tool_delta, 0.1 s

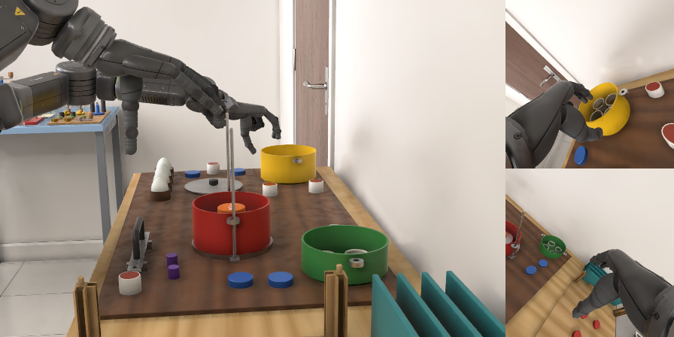R -108 154 843, 25 97 7, 93 -26 26, 96, tips 15 -12 123, 21 106 124, 4 106 125, -13 107 122, -28 104 102. L 24 336 1668, 34 92 22, -77 40 -49, 63, tips 15 -8 124, 24 -85 126, 6 -86 126, -10 -40 66, -21 -39 60. Base. Camera 456, 0 24 97, 100 2 0

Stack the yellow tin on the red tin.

R500500500 L497499507501500500501t500500500i500500500m500500500r500500500l500500500 B500500500
